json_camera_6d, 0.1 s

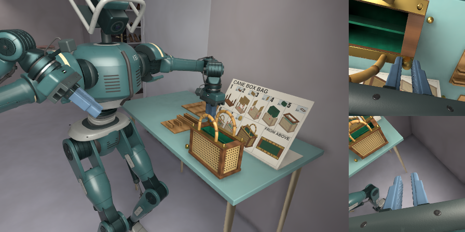R -190 -15 535, 68 64 36, 12 39 -91, 17. L 155 8 958, -2 92 39, -49 -35 80, 18. Base. Camera 1321, 2 -92 -40
{"right": {"position": [-0.190, -0.015, 0.535], "rotation": [0.721, -0.667, -0.190, 0.117, 0.387, -0.914], "gripper": 0.017}, "left": {"position": [0.155, 0.008, 0.958], "rotation": [-0.874, 0.173, -0.454, -0.485, -0.353, 0.800], "gripper": 0.018}, "base": [0.000, 0.000, 0.000]}

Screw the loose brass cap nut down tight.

{"right": {"position": [-0.190, -0.015, 0.535], "rotation": [0.721, -0.667, -0.190, 0.117, 0.387, -0.915], "gripper": 0.017}, "left": {"position": [0.155, 0.007, 0.958], "rotation": [-0.876, 0.172, -0.450, -0.481, -0.354, 0.802], "gripper": 0.000}, "base": [0.000, 0.000, 0.000]}
